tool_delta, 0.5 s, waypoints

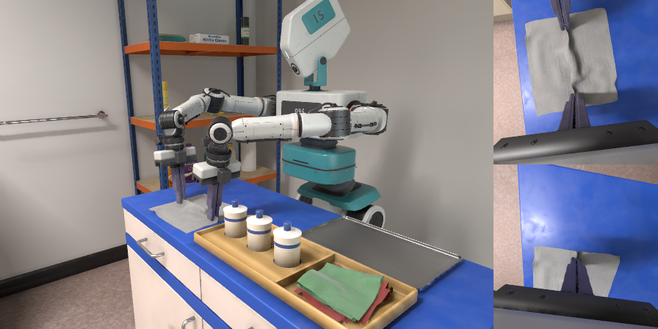R -221 389 1115, 8 99 -11, 78 1 63, 2. L -103 388 971, -13 98 16, 77 0 63, 2. Base. Camera 404, 0 24 97, 100 1 0

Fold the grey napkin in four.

R501498496500500500498 L498500494499500500498 B500500500
